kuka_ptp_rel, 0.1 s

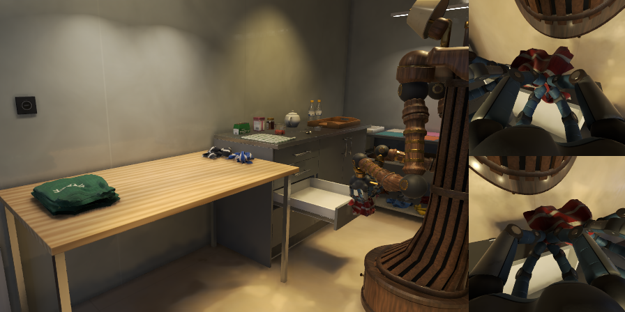R joints -5 -25 -9 125 17 -93 -30, 343 -50 627, 4 38 -93, 71 64 29, 10, tips 0 -17 174, 12 -1 171, 0 13 172, -12 -1 171. L joints -55 -29 24 125 29 -84 -10, 344 59 626, 3 -38 -92, -69 66 -30, 6, tips 0 14 174, 17 1 173, 2 -11 172, -13 1 173. Torso joints 300. Base. Camera -398 1951 1319, 67 -71 -22, -72 -69 0

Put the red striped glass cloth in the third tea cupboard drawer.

R: PTP_REL {A1 0.07, A2 1.45, A3 0.14, A4 -1.29, A5 0.26, A6 -0.70, A7 -0.07}
R: GRIP(0.0)
L: PTP_REL {A1 -0.14, A2 1.33, A3 1.07, A4 -1.23, A5 0.24, A6 -1.02, A7 -0.90}
L: GRIP(0.0)
